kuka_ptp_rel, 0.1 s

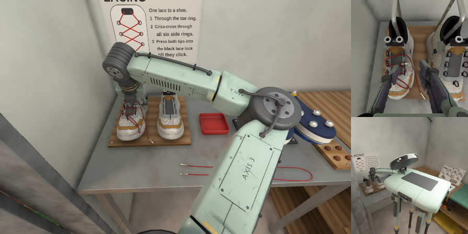R joints 61 104 -73 114 83 -87 -109, 763 -28 148, 48 -9 -87, -24 -97 -4, 48. Torso joints 599. Base. Head -17 41. Camera 237 -25 516, 72 -22 -66, -29 -96 0

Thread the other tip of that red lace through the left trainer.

PTP_REL {A1 0.70, A2 -1.20, A3 0.64, A4 0.82, A5 -0.92, A6 0.26, A7 7.69}
GRIP(21.6)
